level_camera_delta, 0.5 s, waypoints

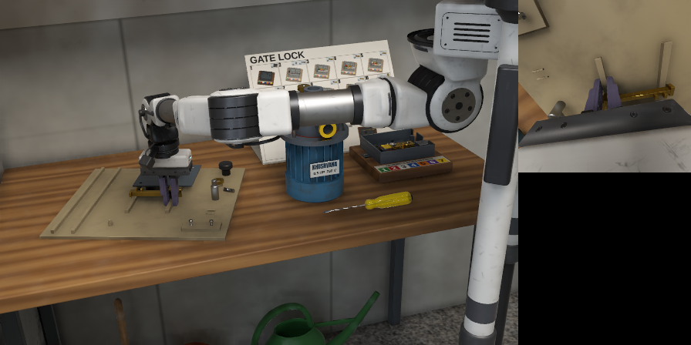R -238 642 1285, 0 100 0, -100 0 10, 10. Base. Camera 663, -2 41 91, 100 5 0

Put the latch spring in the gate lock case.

R478499511500500501490 B499500500
